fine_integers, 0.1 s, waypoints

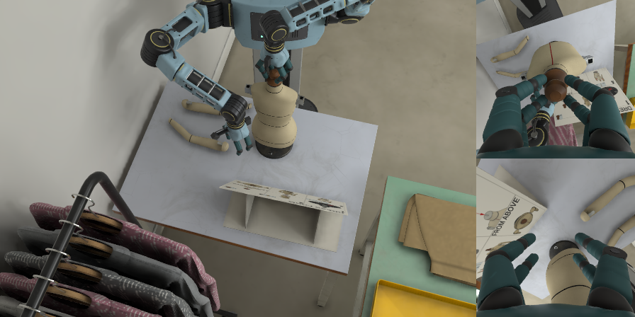R 454 -151 962, 0 0 -100, -88 -48 0, 57, tips 18 -37 131, 19 36 131, -19 36 131, -19 -37 131. L 335 -23 1194, 0 1 -100, 52 85 0, 25, tips 18 20 131, 19 -21 131, -19 -20 131, -19 20 131. Base. Camera 1323 -46 2531, -46 -6 -89, -1 100 -6
45396,-15149,96173,27012,-15951,-22,5673,1849,-3672,13061,1857,3622,13083,-1857,3628,13095,-1857,-3657,13117,33486,-2290,119423,-8512,-30226,-81,2482,1818,2040,13050,1857,-2062,13066,-1857,-2048,13092,-1857,2044,13070,0,0,0

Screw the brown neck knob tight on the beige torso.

45387,-15166,96142,27002,-15946,-19,5711,1877,-3719,13064,1857,3697,13075,-1857,3598,13092,-1857,-3660,13121,33490,-2208,119414,-8258,-30288,-92,2463,1789,1952,13043,1857,-2070,13061,-1857,-1997,13083,-1857,2051,13065,3,-59,-1
